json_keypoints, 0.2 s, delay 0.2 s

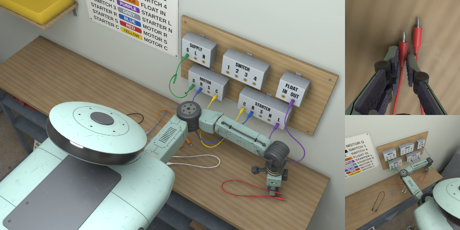R 599 -379 28, 4 -12 -99, -94 -35 0, 11. Base. Camera -238 -488 1410, 52 37 -77, 56 -83 -1
{"arm": {"points": [594.3, -365.2, 147.5, 613.6, -373.5, 28.4, 584.8, -384.4, 28.5]}, "base": [0.0, 0.0, 0.000]}

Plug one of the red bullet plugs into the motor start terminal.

{"arm": {"points": [528.7, -346.2, 176.3, 544.1, -354.8, 57.2, 525.9, -363.1, 57.1]}, "base": [0.0, 0.1, 0.000]}
